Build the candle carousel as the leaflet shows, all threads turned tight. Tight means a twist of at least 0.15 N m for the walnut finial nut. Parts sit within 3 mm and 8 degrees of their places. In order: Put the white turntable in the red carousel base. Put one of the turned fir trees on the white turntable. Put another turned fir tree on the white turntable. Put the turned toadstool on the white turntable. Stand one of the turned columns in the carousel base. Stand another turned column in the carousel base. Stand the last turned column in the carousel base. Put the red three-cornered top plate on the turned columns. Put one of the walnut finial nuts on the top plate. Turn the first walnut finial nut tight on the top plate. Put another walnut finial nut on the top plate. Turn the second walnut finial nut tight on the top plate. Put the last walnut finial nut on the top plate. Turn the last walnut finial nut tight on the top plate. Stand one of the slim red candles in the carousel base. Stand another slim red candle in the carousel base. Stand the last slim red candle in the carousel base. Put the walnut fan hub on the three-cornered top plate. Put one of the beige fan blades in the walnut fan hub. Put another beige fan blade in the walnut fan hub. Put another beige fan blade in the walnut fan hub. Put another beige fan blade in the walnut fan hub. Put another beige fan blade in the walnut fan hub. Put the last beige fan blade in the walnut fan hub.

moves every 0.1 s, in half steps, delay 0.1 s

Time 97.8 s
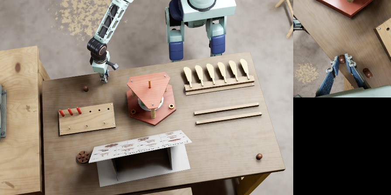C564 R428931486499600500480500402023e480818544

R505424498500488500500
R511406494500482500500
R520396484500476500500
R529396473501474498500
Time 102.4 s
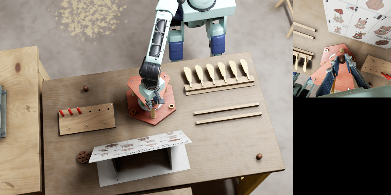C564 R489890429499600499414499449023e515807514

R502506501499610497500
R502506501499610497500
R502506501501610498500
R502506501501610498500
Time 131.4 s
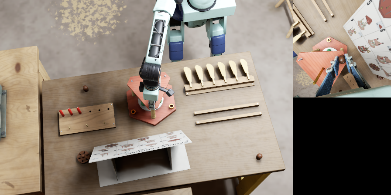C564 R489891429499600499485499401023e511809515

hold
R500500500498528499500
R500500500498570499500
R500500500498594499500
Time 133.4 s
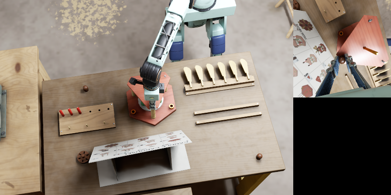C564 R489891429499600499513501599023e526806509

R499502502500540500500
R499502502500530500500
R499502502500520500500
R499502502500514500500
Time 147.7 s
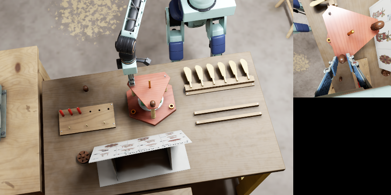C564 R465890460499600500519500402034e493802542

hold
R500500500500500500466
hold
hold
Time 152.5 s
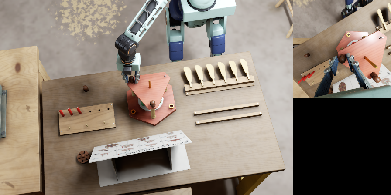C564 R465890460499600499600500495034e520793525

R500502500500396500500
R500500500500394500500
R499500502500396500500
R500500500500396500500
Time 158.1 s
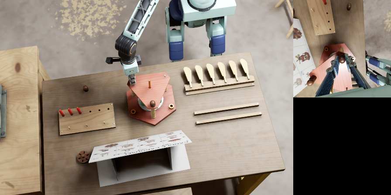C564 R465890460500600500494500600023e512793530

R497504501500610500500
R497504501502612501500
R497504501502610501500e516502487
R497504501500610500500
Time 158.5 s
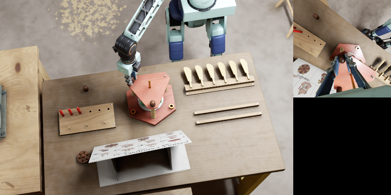C564 R465890460500600500569500572023e516793527

R497506501500610500500
R499506502502608501500
R499506502502610501500
R498506504502592501500
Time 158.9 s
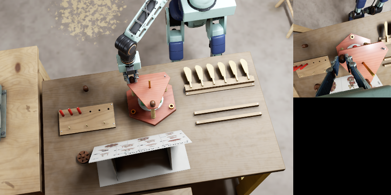C564 R465890460499600499600501498023e521793524

R499506502503550499500
hold
hold
R500500500500500500500
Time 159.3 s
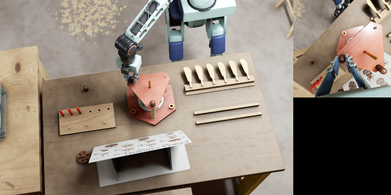C564 R465890460499600500594500466023e522794523

hold
hold
hold
R500500500500498500511
hold
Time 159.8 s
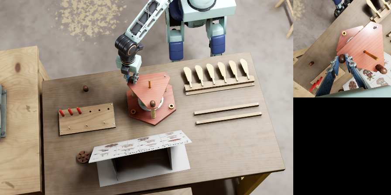C564 R465890460499600500594500466024e522794523

R500500500500500500500
hold
hold
R500502500500472500500
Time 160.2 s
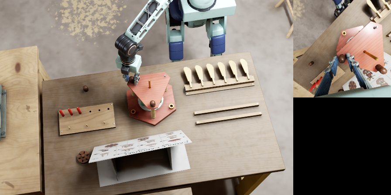C564 R465890460499600499594500466034e522794523

R499504502500430500500
R498504504500404500500
R499502502500396500500
R502500501500396500500
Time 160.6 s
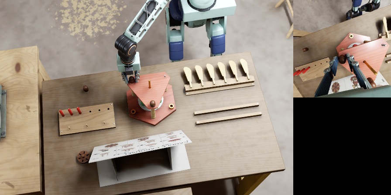C564 R464891460500600500596501529034e519793525

R502500501500398500500
R500500500500396500500
R498500499500394500500e478500517
R500500500500396500500
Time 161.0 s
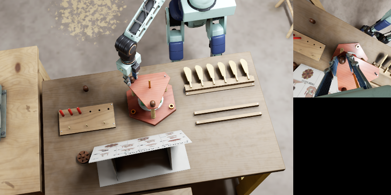C564 R465891460500600500555500583034e516793527

R500500500500398500500
R500500500500394500500
R500500500500394500500
R500500500500396500500e478504517
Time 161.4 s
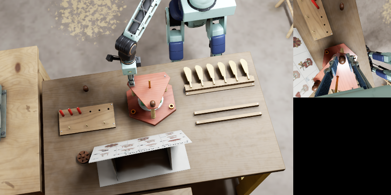C564 R465891460500600500471500596034e511793531

R500500500500396500500
R500500500500396500500
R500500500500396500500
R500500500500396500500
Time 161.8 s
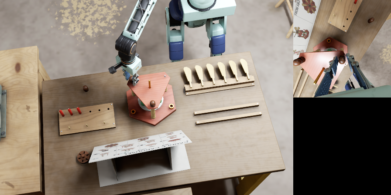C564 R465891460500600500412500547034e507794534

R500500500500396500500e477508514
R500500500502396501500
R500500500502394501500
R501500498500396500500
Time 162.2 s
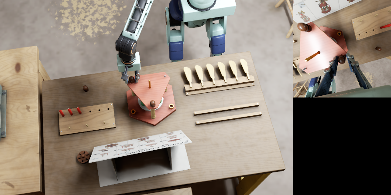C564 R465891460499600500404500471034e502796536

R500498500500396500500
R500500500500396500500e476512516
R500500500500398500500
R500500500500396500500
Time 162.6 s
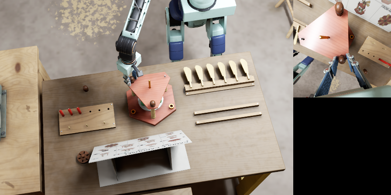C564 R465891460499600500453500412034e498798540

R500500500500396500500
R500502500502394501500
R498500499502396501500e475518513
R500498500500424500500
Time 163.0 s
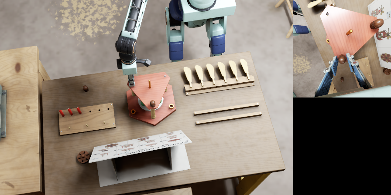C564 R465891460499600500529500404034e493801542

R499500502500466500500
hold
R501500498500500500466
hold
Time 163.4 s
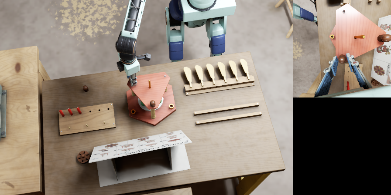C564 R465891460499600500543500410034e492802543

R500500500
hold
hold
hold
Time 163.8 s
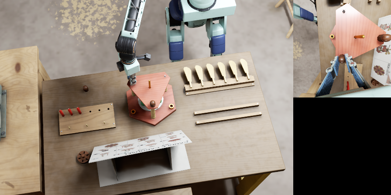C564 R465891460499600500543500410023e492802542

hold
R500502500500528500500
R500502500500570500500
R500502500498596499500
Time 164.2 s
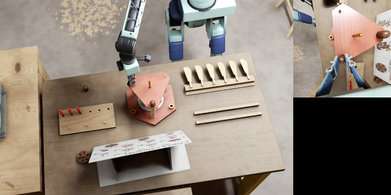C564 R465891460499600500520500402023e494801542

R502502501498604499500
R501502498498604499500
R501502498500604500500e517492490
R501502498500606500500
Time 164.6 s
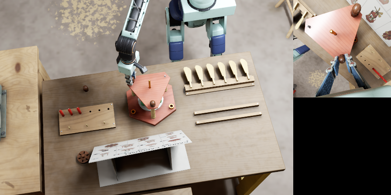C564 R465891460499600500445500417023e498798539

R501502498498606499500
R501502498498606499500
R501502498500604500500
R501504498500604500500
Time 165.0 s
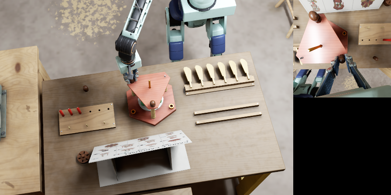C564 R465890461500600500402500480023e503796536

R499504497499604502500
R499504497499604502500e515494489
R499504497500606500500
R499504497500606500500
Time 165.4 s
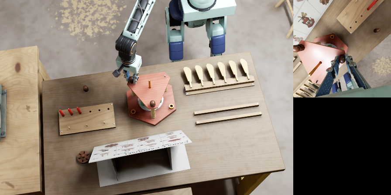C564 R465890461500600500412500547023e506795534

R498504499499604502500
R498504499499604502500
R498504499500606500500
R498504499500608500500
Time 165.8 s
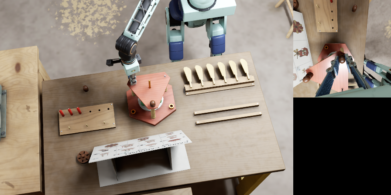C564 R465890460500600500481500598023e512793530

R497504501500606500500
R497504501500606500500e513500490
R497504501500604500500
R497504501500604500500
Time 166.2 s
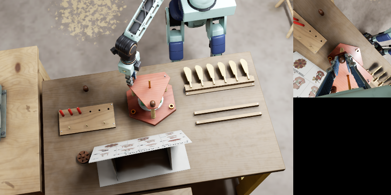C564 R465890460500600500557500582023e515793528

R497506501500604500500
R497506503500606500500
R498506504502606501500
R498506504502606501500
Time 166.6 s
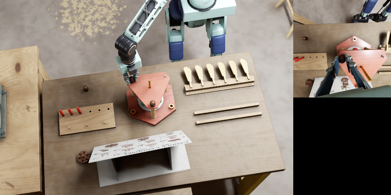C564 R465890460500600499598501518023e520794524

R498506504502604501500e512504488
R498506504503576499500
R498506504501536498500
hold
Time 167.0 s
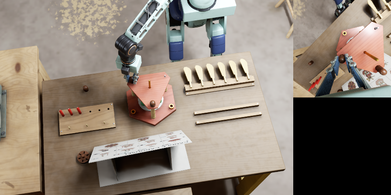C564 R465890460499600499593500464023e522794523

hold
R500500500500500500500
hold
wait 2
R500500500500498500511
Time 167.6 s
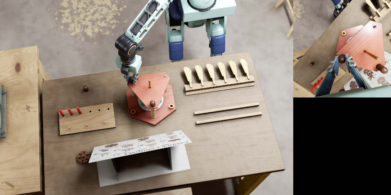C564 R465890460499600499593501464023e522794523

hold
R500500500500500500500
hold
R500500500500496500500
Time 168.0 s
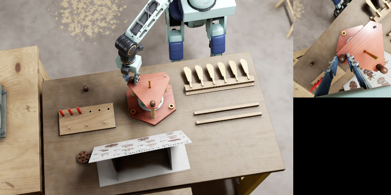C564 R465890460499600499593501464034e522794523

R499502502500460500500
R499504502502420501500
R499504502500400500500
R502502501500394500500
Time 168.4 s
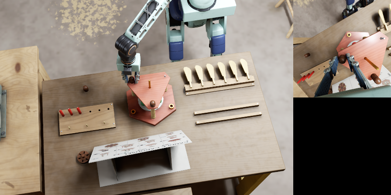C564 R465891460499600500600501503034e521794524

R499500502500394500500
R500500500500394500500
R500500500500396500500e478500517
R500500500500396500500
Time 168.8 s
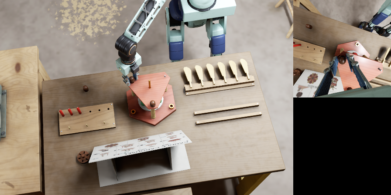C564 R465891460499600500568501573034e517793526

R500498500500398500500
R501500498500394500500
R500500500500394500500
R500500500500396500500
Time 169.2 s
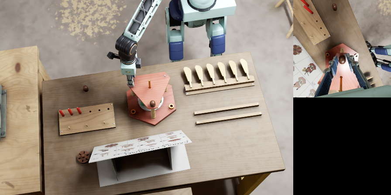C564 R465891460499600500487500599034e512794530

R500500500502394501500e476504516
R500500500502394501500
R500500500500396500500
R500500500501398498500
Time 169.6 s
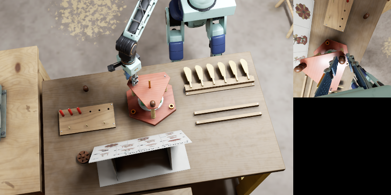C564 R465891460499600500421499561034e507794534

R500500500500396500500
R500500500500394500500
R500500500500396500500
R500500500500396500500e474512515
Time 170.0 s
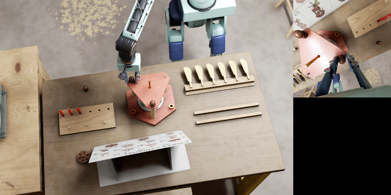C564 R465891460499600500401499487034e503796536

R500500500502396501500
R500500500502394501500
R501500498500396500500
R500502500500396500500
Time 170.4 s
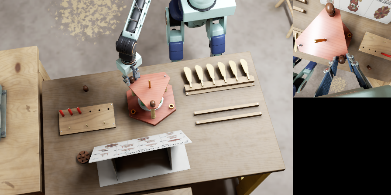C564 R465891460499600500439500421034e499798539

R499500502500396500500
R500500500500398500500e475516513
R500500500500396500500
R498500499502400501500
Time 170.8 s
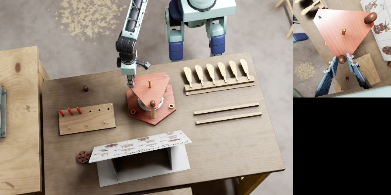C564 R465891460499600500513500401034e494801542

R500500500502434501500
R501500498500476500500
hold
R500500500500500500466
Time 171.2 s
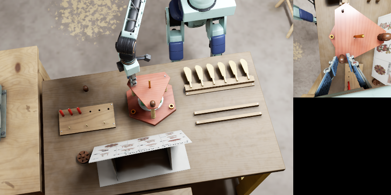C564 R465891460499600500541500409034e492802542

R500500500
hold
hold
hold
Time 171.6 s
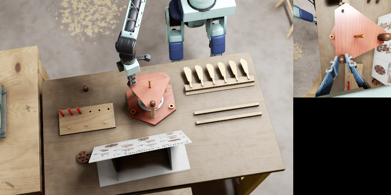C564 R465891460499600500541500409023e492802542

hold
R500500500500506500500
R500500500500540500500
R502500501498580499500
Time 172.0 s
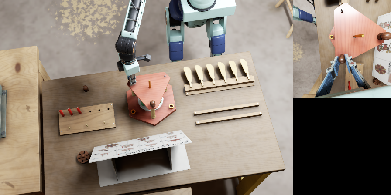C564 R464891460499600500530500404023e493802542

R502500501498600499500e514488493
R502500501498604499500
R501500498498604499500
R501500498498604499500
